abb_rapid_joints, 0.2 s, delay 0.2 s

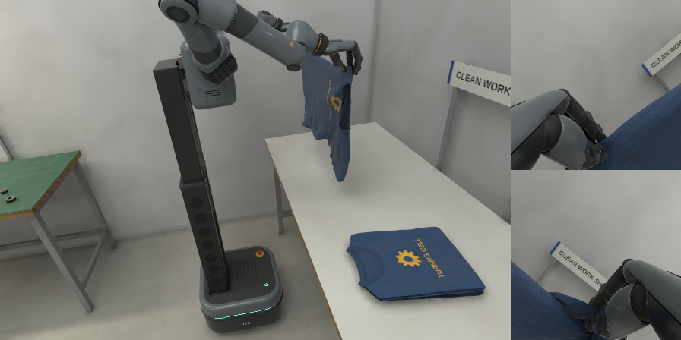R joints 33 141 -46 144 2 -17 125, 501 -282 1400, 46 4 -89, 89 5 46, 0, tips 15 36 124, 24 49 124, 6 49 125, -13 46 120. L joints 48 135 -62 143 15 -15 103, 509 313 1404, 46 -4 -89, -88 8 -46, 1, tips 16 -36 124, 24 -52 125, 6 -54 126, -13 -48 121. Torso joints 914. Base. Camera 78 -1249 1655, 7 86 -51, 98 -14 -11
T_ROB_R: MoveAbsJ [33.0,140.7,-46.4,144.3,2.5,-16.8,125.4], vmax, fine, tool0;
T_ROB_R: g_MoveTo 0.0;
T_ROB_R: Set_thumb [15.4,35.6,124.4];
T_ROB_R: Set_index [23.6,48.7,124.3];
T_ROB_R: Set_middle [5.6,48.8,125.4];
T_ROB_R: Set_ring [-12.5,46.2,119.9];
T_ROB_L: MoveAbsJ [48.1,135.4,-61.7,143.0,14.6,-15.2,103.4], vmax, fine, tool0;
T_ROB_L: g_MoveTo 1.0;
T_ROB_L: Set_thumb [15.7,-35.5,124.0];
T_ROB_L: Set_index [23.9,-52.4,125.3];
T_ROB_L: Set_middle [5.6,-53.7,125.9];
T_ROB_L: Set_ring [-12.6,-47.6,121.2];
Set_torso [913.6];
Set_base [0.0,0.0,0.0];

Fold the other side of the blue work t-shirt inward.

T_ROB_R: MoveAbsJ [33.2,140.7,-46.7,144.3,2.4,-16.7,125.1], vmax, fine, tool0;
T_ROB_R: Set_thumb [18.9,57.8,116.3];
T_ROB_R: Set_index [22.8,37.5,119.9];
T_ROB_R: Set_middle [5.6,41.9,121.6];
T_ROB_R: Set_ring [-12.8,46.0,119.8];
T_ROB_L: MoveAbsJ [47.9,135.3,-61.6,142.8,14.5,-15.2,103.4], vmax, fine, tool0;
T_ROB_L: g_MoveTo 0.0;
T_ROB_L: Set_thumb [18.6,-56.8,116.3];
T_ROB_L: Set_index [22.9,-40.2,120.5];
T_ROB_L: Set_middle [5.6,-46.4,122.5];
T_ROB_L: Set_ring [-13.1,-48.2,121.1];
Set_torso [916.5];
